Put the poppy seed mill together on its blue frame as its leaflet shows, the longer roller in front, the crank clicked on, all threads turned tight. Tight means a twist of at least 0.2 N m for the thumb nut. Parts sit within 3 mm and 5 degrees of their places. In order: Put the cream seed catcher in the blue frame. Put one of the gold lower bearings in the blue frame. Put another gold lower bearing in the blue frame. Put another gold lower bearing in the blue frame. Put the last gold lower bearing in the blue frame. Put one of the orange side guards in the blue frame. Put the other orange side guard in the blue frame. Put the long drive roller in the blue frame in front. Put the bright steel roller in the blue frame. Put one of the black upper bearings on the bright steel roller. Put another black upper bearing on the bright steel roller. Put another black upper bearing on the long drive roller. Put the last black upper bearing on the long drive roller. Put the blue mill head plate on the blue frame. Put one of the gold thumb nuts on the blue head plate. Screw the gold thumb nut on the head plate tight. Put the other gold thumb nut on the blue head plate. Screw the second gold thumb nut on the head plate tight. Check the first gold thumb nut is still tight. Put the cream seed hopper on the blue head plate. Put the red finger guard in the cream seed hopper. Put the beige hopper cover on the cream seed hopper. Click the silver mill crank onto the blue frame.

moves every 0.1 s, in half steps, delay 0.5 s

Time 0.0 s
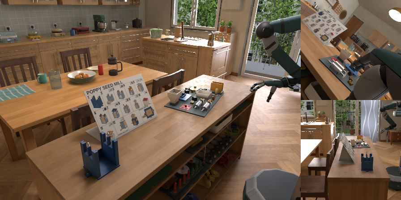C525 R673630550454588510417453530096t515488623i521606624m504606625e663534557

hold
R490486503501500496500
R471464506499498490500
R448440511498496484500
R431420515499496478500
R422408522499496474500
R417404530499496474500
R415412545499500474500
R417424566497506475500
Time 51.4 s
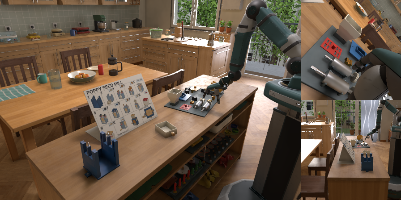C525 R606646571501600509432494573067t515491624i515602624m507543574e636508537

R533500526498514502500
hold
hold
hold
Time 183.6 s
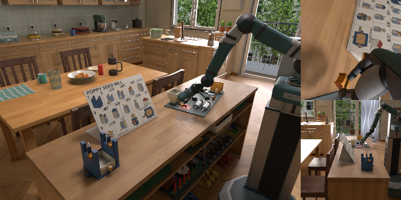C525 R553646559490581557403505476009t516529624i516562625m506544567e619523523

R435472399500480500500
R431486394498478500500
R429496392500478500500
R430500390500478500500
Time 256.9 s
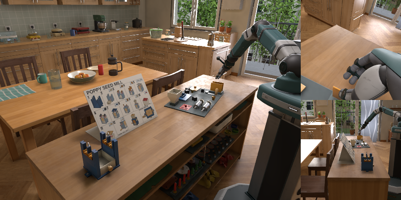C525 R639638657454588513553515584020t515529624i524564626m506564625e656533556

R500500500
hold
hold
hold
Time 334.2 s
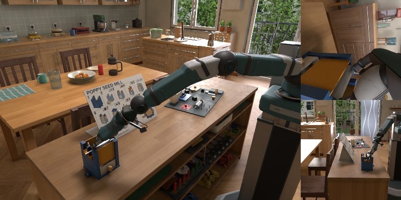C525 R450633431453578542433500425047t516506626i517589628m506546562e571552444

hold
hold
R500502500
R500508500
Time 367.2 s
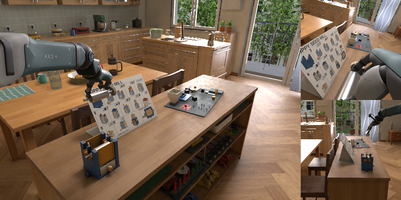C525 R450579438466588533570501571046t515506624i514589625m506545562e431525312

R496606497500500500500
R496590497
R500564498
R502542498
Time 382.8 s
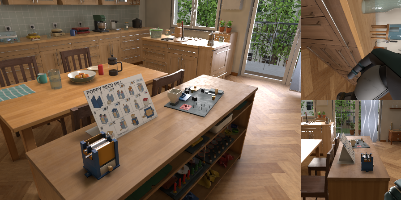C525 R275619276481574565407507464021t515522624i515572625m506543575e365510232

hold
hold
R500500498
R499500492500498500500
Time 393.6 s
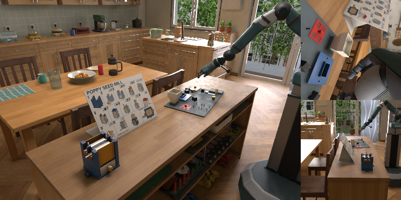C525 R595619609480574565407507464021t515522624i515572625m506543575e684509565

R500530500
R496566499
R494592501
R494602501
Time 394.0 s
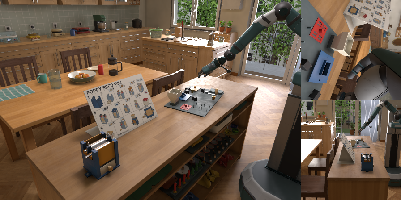C525 R595619609481574565407507464021t515522624i515572625m506543575e685509566

R496590499502498502500
R498566500
R498534498
R500510498500500500500
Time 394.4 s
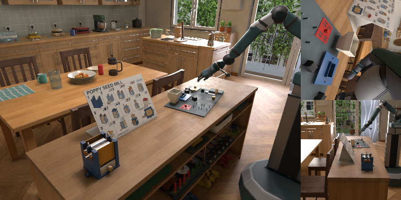C525 R595628609481574565407507464021t515522624i515572625m506543575e682514567

hold
R500498500
hold
hold
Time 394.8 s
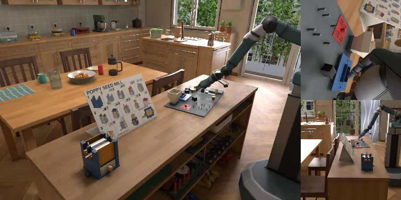C525 R594646610480573565407507463021t515522624i515572625m506543575e674528570

hold
R500500502
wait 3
R484498500500498500500
R466498502502498500500
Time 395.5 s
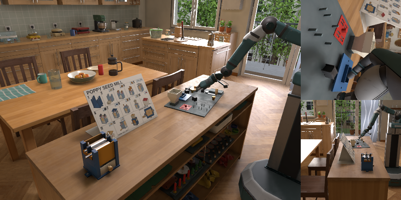C525 R594646610480573565407507463021t515522624i515572625m506543575e674529570

R460498501502496500500
R466500500
R480498499
hold
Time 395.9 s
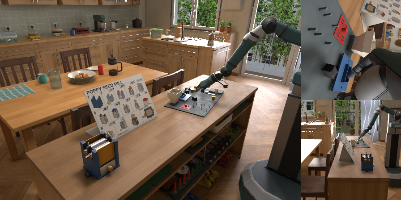C525 R593646610480573565407507463021t515522624i515572625m506543575e674529571

hold
hold
R500526498
R500550498502500502500
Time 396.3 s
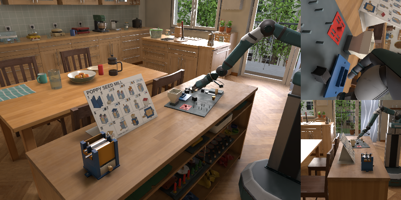C525 R586646611479573565408507462021t515522624i515572625m506543575e672532570

R500554500
R500550500
R502540500
R500530498
R500516498
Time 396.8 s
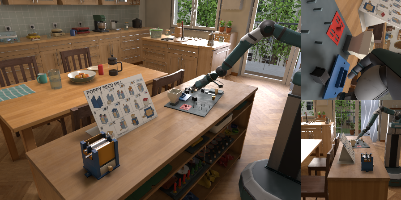C525 R585648610478573565408507461021t515522624i515572625m506543575e671534570

hold
hold
hold
Rt500505500i500495500
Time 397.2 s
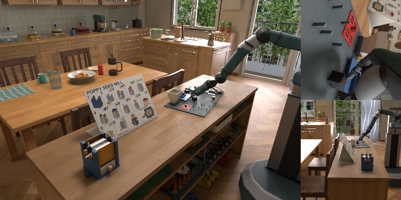C525 R585659610478572566408507461021t515522624i515572625m506543575e669543571

hold
Ri500495500
Rt500504500i500495500
Ri500495500
Rt499503500i500495500
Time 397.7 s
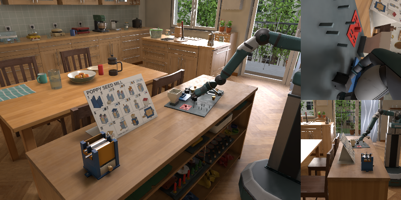C525 R585661610478572566408507461021t515522624i515572625m506543575e668545571

Rt500504500i500499500
Rt500502500i500496499m500500499
Rt501506498i501492497m500500497
Rt501509497i502489496
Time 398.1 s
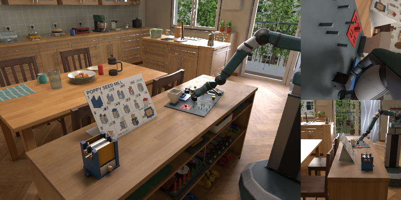C525 R585661610478572566408507461013t516527624i515566625m506543575e668545571

R500496500i502490497m500500497
R500474500t500510498m500500497
R500446500t501510498m500500497
R500418500m500500497
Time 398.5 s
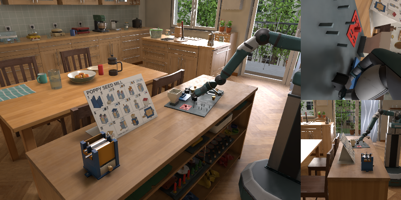C525 R585661610478572566408507461010t515529625i515564626m506543575e668545571

R500396500
R498380498500498498500m500500497
R497376492
R492384467500494500500m500500497
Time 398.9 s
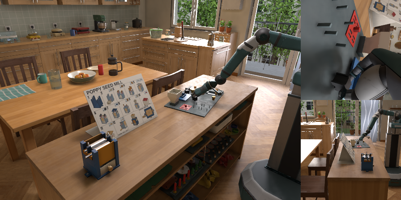C525 R585658610478572566408507461009t516529624i516562625m506544571e669543571

R486400436500490500500
R478430408500484500500m500501498
R470458389500480500500
R469482379498480498500
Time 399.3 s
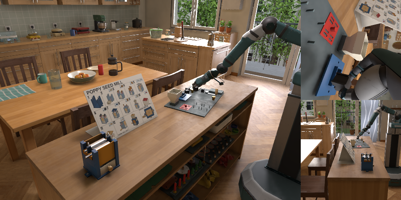C525 R585637610477572566408507461009t516529624i516563625m506544567e674526569

R470494377498480500500
R471498381500480500500
R474500392500482500500
R479500415500486500500
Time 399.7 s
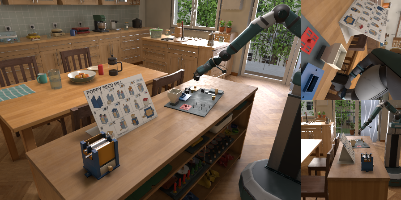C525 R582615597472572564412507454009t516529624i516563625m507544564e681512560

R486500440500490500500
R492500467
hold
hold
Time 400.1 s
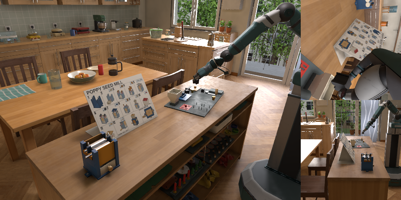C525 R575613571463572559420507441009t516529624i516563625m506545564e680510550

hold
R500500498500500500500
hold
hold
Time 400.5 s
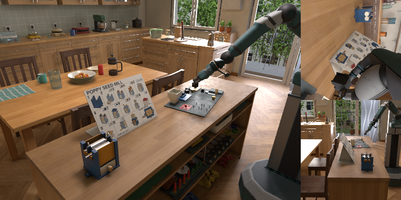C525 R571613558459572556425507435009t516529624i516563625m506545564e679512545

hold
B501500500
B506500499
B513500499
R498502498 B521500499
B528500500
B534500499
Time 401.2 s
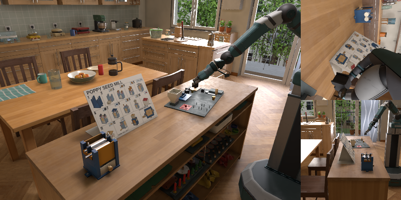C525 R571613557458572555425507434009t516529624i516563625m506545564e678512545

B539500499
B545500499
B551500499
B556500498
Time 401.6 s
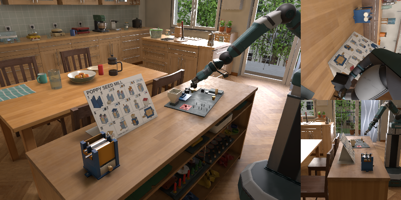C525 R568613554459572556425507435009t516529624i516563625m506545564e675512541

B560500498
B563500498
B566500498
Rt502510497i501491498m500500499 B569500497
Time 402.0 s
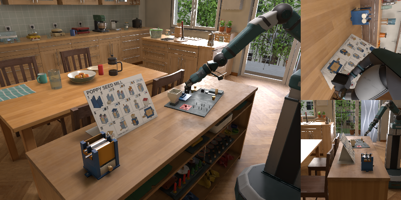C525 R556613542459572556425507435009t516529624i516563625m506545564e663512529

B571500497
B571500498
B571500498
B571500498
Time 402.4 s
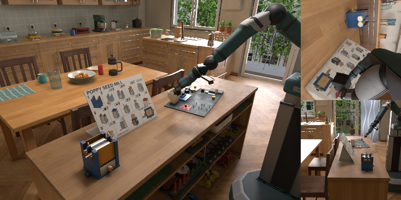C525 R537613525459572556424507435009t516529624i516563625m506545564e644512511

B570500498
B568500498
B566500497
Rt500508498i501489497 B563500498
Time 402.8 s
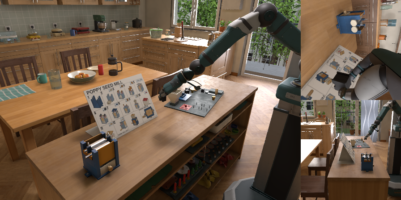C525 R515613504459572556424507436009t517531624i516564626m507545563e622512490

B558500498
B554500498
B549500498
B544500499
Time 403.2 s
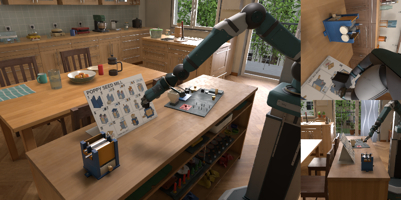C525 R493613484460572556423507436009t517531624i516564626m507545563e600512469

B538500499
B531500499
B525500499
B518500500
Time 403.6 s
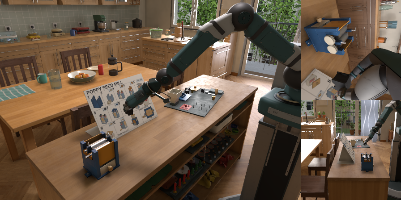C525 R474613467460572557423507437009t517530624i515563626m507545563e581512452

B511500500
Rt499508498
hold
hold
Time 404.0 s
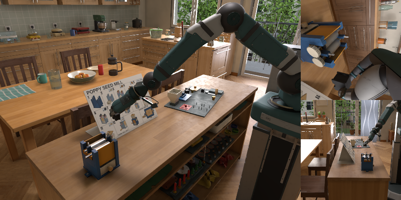C525 R461613456460572557423507437009t517530624i515563626m507545563e568512440

hold
hold
R482500486498498488500
R465504471495496473500
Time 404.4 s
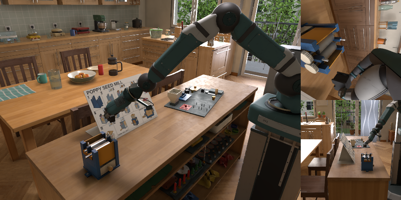C525 R457613452460572557423507437009t517530624i515563626m507545563e564512437

R455516462494496467500
R457526462496496467500
R473534474497498479500
R491534489
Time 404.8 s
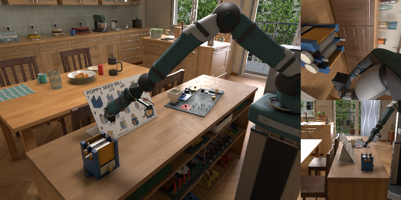C525 R458613452460572557423507437009t516530624i515563626m507545563e564512437

R500520498
hold
hold
R500500498
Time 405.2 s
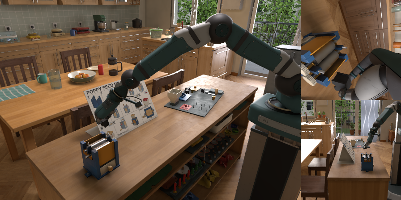C525 R450617445476581554428522434009t516530624i515563626m507545563e557522434

B499500500
B491500503
B475500509
B461499515
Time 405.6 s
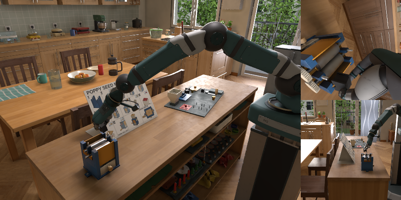C525 R448622444479582553428524434009t516530624i515563626m507545563e555526434

B453499518
B454499516
B462500513
B477500508
B492500500
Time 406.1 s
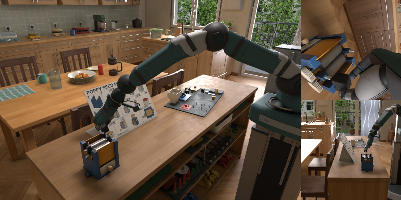C525 R451622445478582553429524434009t516530624i515563626m507545563e558526436

B500500484
B502500465
R501500506 B501500450
R501498506 B500500442
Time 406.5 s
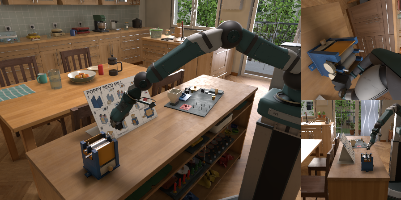C525 R466621450475582551432523430009t516530624i515563626m507545563e572526446

B500500442
B500500449
B500500463
B500500481
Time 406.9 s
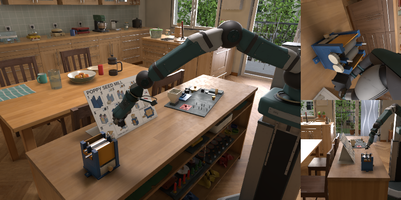C525 R467622459478582553429524433009t516530624i515563626m507545563e573526451

R500500498t499509498
R501500496
hold
hold
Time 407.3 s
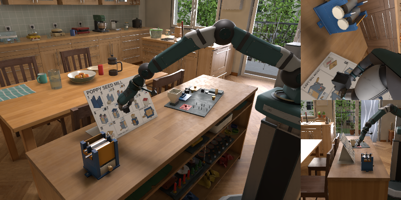C525 R470622492487582556419524446009t516530624i515563626m507545563e573526466

R491500479500496500500
R482500451500494500500
R471500428498490500500
R463498412498488500500
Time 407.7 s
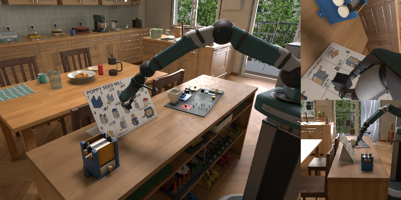C525 R471622498489582556417524449009t515530624i515563626m507545563e573526469

R461500398498486500500
R458500390498484502500
R456500387500484502500
R456500391498486500500
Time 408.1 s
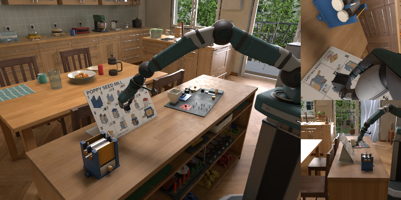C525 R469622493487582555419523447009t515530624i515563626m507545563e572527466

R459500400498488500500
R465502413498488502500
R478512439500492502500
R489520464
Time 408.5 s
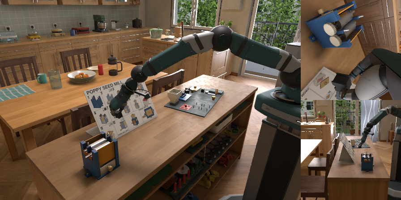C525 R460622472482583553425523438009t515530624i515563626m507545563e569532458

R494516483500498500500
hold
R500500498500500502500
hold
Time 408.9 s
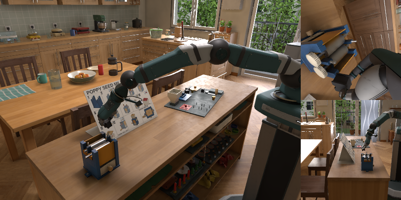C525 R451622451477583550431522431009t515530624i515563626m507545563e565544449

Rt502509498
hold
hold
R500500502
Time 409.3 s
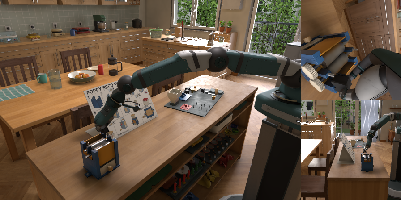C525 R449625446476584549433522430009t515530624i515563626m507545563e564549447

hold
R501500504
hold
hold
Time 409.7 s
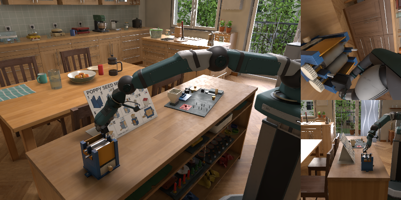C525 R449625446475583549432522430009t515530624i515563625m507545563e564548447

hold
R500504498498502498500
R501508496
R501510496500500498500
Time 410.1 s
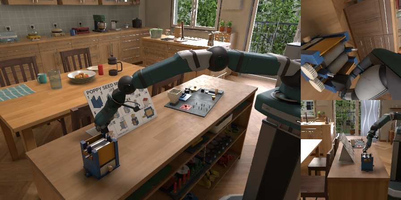C525 R449625446475583549432522430009t516530624i515563625m507545563e564548447

R501504496500498498500
R500504498
hold
R502502502
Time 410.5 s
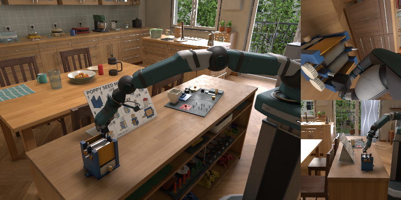C525 R449625446476584549432522430009t516530624i515563625m507545563e564549447

R503502504
R501502504
R497502504502500502500
R499504504501500510500
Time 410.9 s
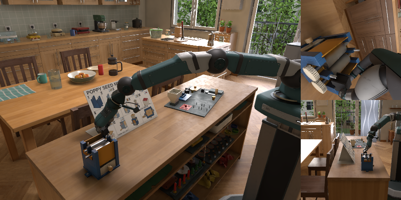C525 R449627446477584549433523430009t516530624i515563625m507545563e563551447

R504506503500500518500
R510506501499500526500
R512506500498500530500
R510506499499500524500
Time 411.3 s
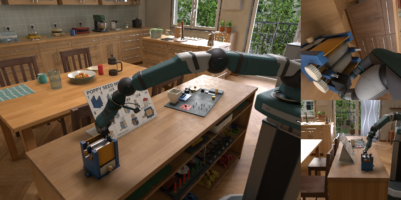C525 R450627446477584549433523430009t516530624i515563625m507545563e563550447

R508506499500498516500
hold
R500500498500500502500
R500500500
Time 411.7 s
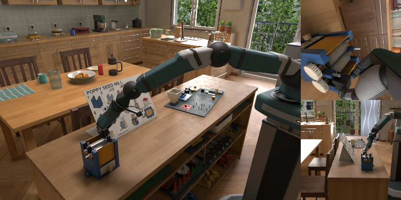C525 R450628447466580549430514430009t516530624i515563625m507545563e565543447

Rt499509497
R500502498
R500516498
R502528500
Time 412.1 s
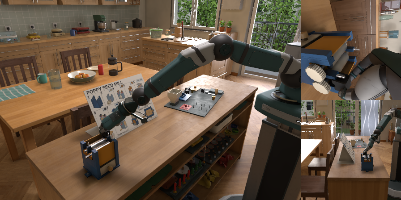C525 R451629447456575549429504429009t516530624i515563626m507545563e567538447

R502528500
R500524500
R500518500
Rt503509498
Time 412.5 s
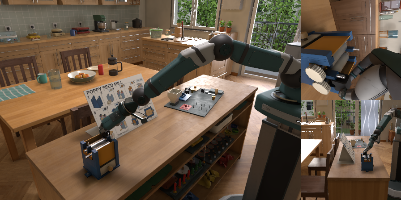C525 R451629446456575548429504429009t515530624i515563626m507545563e566538447

hold
hold
R500508502t502505499i501495499
R500508500t499500500i500500501
